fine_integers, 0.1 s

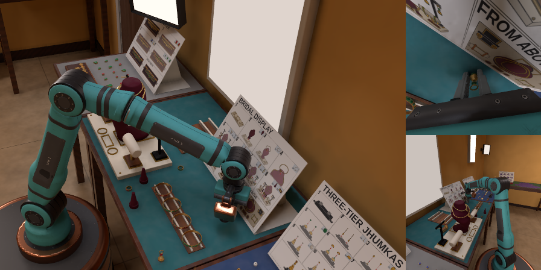R 743 -255 14, 0 0 -100, 91 -40 0, 19. Camera 473 -1267 1125, 12 79 -60, 99 -11 6
74264,-25461,1382,-26303,-17134,-41,1884

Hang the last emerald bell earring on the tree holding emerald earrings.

74304,-25412,2024,-26319,-17137,-41,0
